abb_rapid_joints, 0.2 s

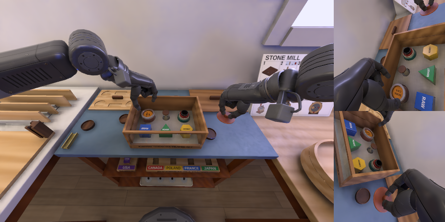R joints 126 67 -90 127 88 -70 20, 462 -209 150, 11 -13 -99, 76 65 0, 1, tips 15 34 124, 16 58 126, 7 44 64, -10 41 57, -22 41 52. L joints 123 43 -92 108 95 -61 20, 517 77 150, 0 0 -100, -66 75 0, 33, tips 15 -13 125, 15 -80 125, 7 -44 74, -10 -40 66, -21 -39 59. Torso joints 138. Base. Head 0 32. Camera 202 -1 431, 70 0 -72, 0 -100 0
T_ROB_R: MoveAbsJ [126.4,66.5,-89.6,126.9,88.3,-69.7,20.1], vmax, fine, tool0;
T_ROB_R: g_MoveTo 1.3;
T_ROB_R: Set_thumb [14.7,34.5,124.4];
T_ROB_R: Set_index [16.0,57.8,125.9];
T_ROB_R: Set_middle [6.8,43.7,64.4];
T_ROB_R: Set_ring [-9.6,41.1,57.0];
T_ROB_R: Set_little [-21.6,40.6,51.6];
T_ROB_L: MoveAbsJ [123.1,42.9,-91.5,107.9,95.5,-61.5,19.9], vmax, fine, tool0;
T_ROB_L: g_MoveTo 33.3;
T_ROB_L: Set_thumb [15.3,-13.2,124.5];
T_ROB_L: Set_index [15.3,-79.5,125.3];
T_ROB_L: Set_middle [6.6,-43.5,74.4];
T_ROB_L: Set_ring [-9.5,-40.4,66.4];
T_ROB_L: Set_little [-21.3,-39.2,59.4];
Set_torso [137.6];
Set_base [0.0,0.0,0.0];
Set_head [-0.1,32.1];

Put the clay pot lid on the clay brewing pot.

T_ROB_R: MoveAbsJ [127.6,54.3,-90.0,124.4,83.4,-72.1,34.1], vmax, fine, tool0;
T_ROB_R: g_MoveTo 0.0;
T_ROB_R: Set_thumb [16.9,49.2,118.8];
T_ROB_R: Set_index [18.7,42.2,120.0];
T_ROB_R: Set_middle [6.8,44.7,62.4];
T_ROB_R: Set_ring [-10.6,42.1,56.0];
T_ROB_R: Set_little [-21.6,41.6,50.6];
T_ROB_L: MoveAbsJ [123.7,45.3,-93.7,102.3,93.9,-62.1,20.4], vmax, fine, tool0;
T_ROB_L: g_MoveTo 33.8;
T_ROB_L: Set_thumb [15.4,-13.5,124.5];
T_ROB_L: Set_index [15.3,-80.1,125.3];
T_ROB_L: Set_middle [6.6,-43.6,73.7];
T_ROB_L: Set_ring [-9.6,-40.7,66.5];
T_ROB_L: Set_little [-21.2,-38.9,59.6];
Set_torso [136.4];
Set_base [-0.1,0.0,0.0];
Set_head [-0.2,32.0];
